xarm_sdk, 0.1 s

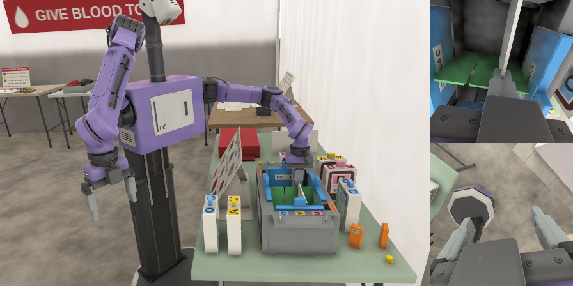R 374 -406 323, 0 0 -100, 0 -100 0, 94. L 544 238 168, 1 0 -100, 77 63 0, 3. Base. Camera 1016 -671 724, -66 66 -36, 72 69 -5
right.set_servo_cartesian([374.2, -405.7, 323.4, -180.0, -0.1, 0.0])
right.set_gripper_position(850)
left.set_servo_cartesian([543.6, 238.3, 168.1, 179.8, 0.3, 129.2])
left.set_gripper_position(29)
base.move(0.0, 0.0, 0.0)

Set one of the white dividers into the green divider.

right.set_servo_cartesian([373.9, -405.6, 323.5, -180.0, -0.1, 0.0])
left.set_servo_cartesian([543.8, 238.2, 150.9, 179.7, 0.5, 129.2])
left.set_gripper_position(0)
